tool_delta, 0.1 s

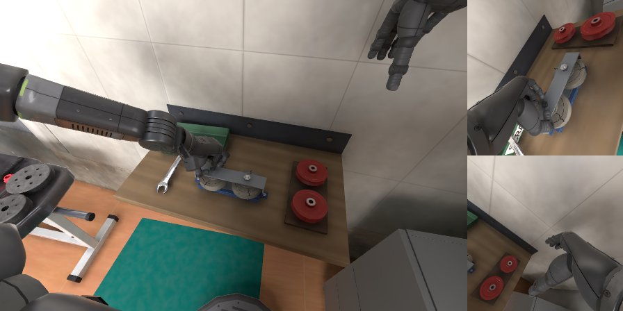R 249 151 342, 0 100 0, 24 0 97, 96, tips 15 -12 123, 21 106 124, 4 106 125, -13 107 122, -28 104 102. L -70 469 378, 0 100 0, -80 0 -60, 15, tips 17 -26 107, 17 -68 108, 7 -43 75, -10 -40 66, -22 -39 60. Base. Head 14 46. Camera 1415, -1 73 68, 100 2 0

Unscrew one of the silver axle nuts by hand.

R500500500500500500500 L498500499500500518500t500500500m500500500r500500500l500500500 B500500500
